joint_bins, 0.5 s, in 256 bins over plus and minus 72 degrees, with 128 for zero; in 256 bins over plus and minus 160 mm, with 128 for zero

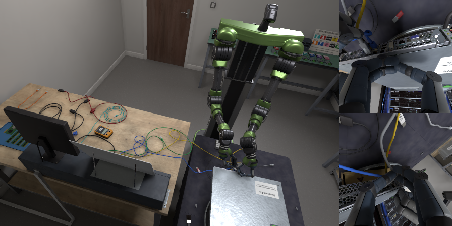R joints -18 17 80 -8 -60 -91, 649 26 916, 28 66 -70, -62 68 40, 0, tips 0 -7 145, 12 4 146, -12 6 147. L joints -18 27 71 -41 -72 -81, 724 81 940, 43 -17 -89, 39 92 1, 0, tips 0 6 127, 12 -2 125, -12 -3 130. Torso joints 704. Base. Camera 1466 -332 2107, -70 -11 -70, -24 97 8

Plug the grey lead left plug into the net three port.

130 134 123 132 122 109 0 128 128 128 128 128 128 128 128 128 128 128 128 128 128 128 0 128 128 128 128 128 128 128 128 128 128 128 128 128
